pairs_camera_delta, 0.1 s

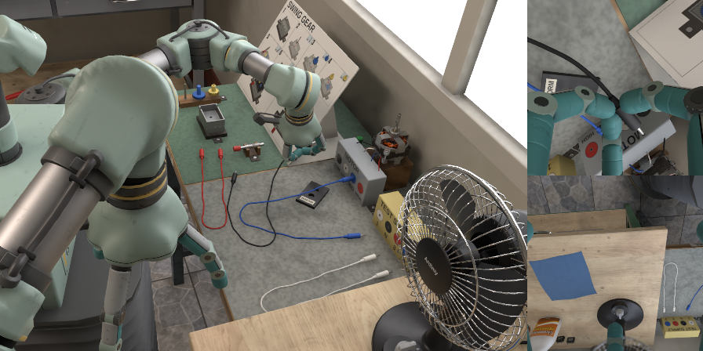R -128 125 589, -7 76 65, 24 -62 75, 142, tips 0 -82 147, 71 41 147, -71 41 147. L 86 -56 1278, 8 47 88, -31 -83 47, 4, tips 0 13 131, 5 -6 131, -6 -7 131. Camera 881, 7 -76 -65

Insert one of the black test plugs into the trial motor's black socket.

R: position x=+0 y=+0 z=+0 | L: position x=+31 y=+13 z=+39 rotation rx=+5.7 ry=+9.3 rz=+13.6 grip=+16 thumb thumb_x=+0 thumb_y=-23 thumb_z=-18 index index_x=-26 index_y=+18 index_z=-32 middle middle_x=+24 middle_y=+18 middle_z=-30
